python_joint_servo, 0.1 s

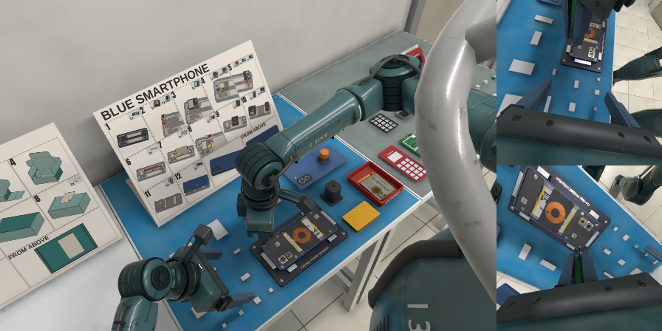R joints 74 33 -91 107 -106 85 40, 405 -98 883, 0 -1 -100, -57 82 -1, 12. L joints 45 31 -63 97 85 -69 -55, 403 9 867, -16 -62 -76, -97 26 0, 100. Torso joints 425. Base. Camera 151 191 1525, 46 -48 -75, -77 -64 -7
right.servo_j([1.288, 0.571, -1.589, 1.867, -1.850, 1.487, 0.706])
right.gripper.move(0.012)
left.servo_j([0.794, 0.547, -1.093, 1.694, 1.488, -1.208, -0.954])
left.gripper.move(0.100)
torso.move(0.425)
base.move(0.000, 0.000, 0.000)

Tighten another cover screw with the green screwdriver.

right.servo_j([1.294, 0.580, -1.582, 1.878, -1.842, 1.487, 0.689])
right.gripper.move(0.000)
